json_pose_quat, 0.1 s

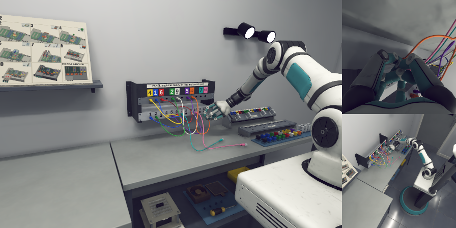R 760 -131 986, 40 66 -63, -13 72 68, 12, tips 0 1 135, -14 5 115, 10 14 140, -6 23 144, 21 8 90. Base. Camera -106 509 1308, 88 -40 -27, -41 -91 2
{"arm": {"position": [0.760, -0.131, 0.986], "rotation": [0.214, 0.018, 0.903, 0.371], "gripper": 0.012, "thumb": [0.000, 0.001, 0.135], "index": [-0.014, 0.005, 0.115], "middle": [0.010, 0.014, 0.140], "ring": [-0.006, 0.023, 0.144], "little": [0.021, 0.008, 0.090]}, "base": [0.000, 0.000, 0.000]}

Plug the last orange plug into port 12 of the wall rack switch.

{"arm": {"position": [0.763, -0.133, 0.979], "rotation": [0.234, 0.008, 0.900, 0.368], "gripper": 0.007, "thumb": [0.000, 0.012, 0.123], "index": [-0.019, 0.006, 0.107], "middle": [0.006, 0.000, 0.132], "ring": [-0.007, 0.016, 0.142], "little": [0.020, 0.007, 0.094]}}
